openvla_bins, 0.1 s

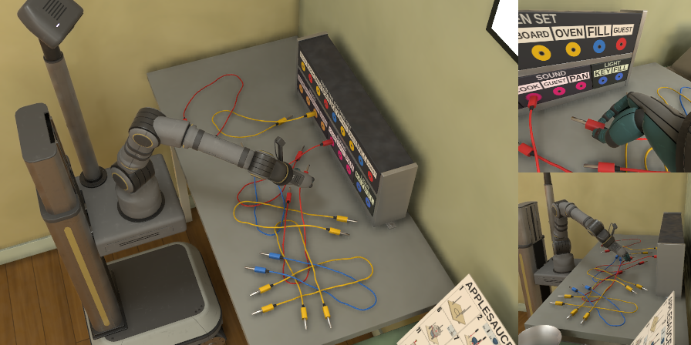R 127 16 1921, 11 0 99, 89 44 -10, 2, tips 13 29 104, 13 50 105, 5 37 53. Base. Camera 1580, -2 -64 -77

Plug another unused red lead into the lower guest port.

128 124 130 133 132 143 0 128 128 128 128 128 128 128 128 128 128 128 128
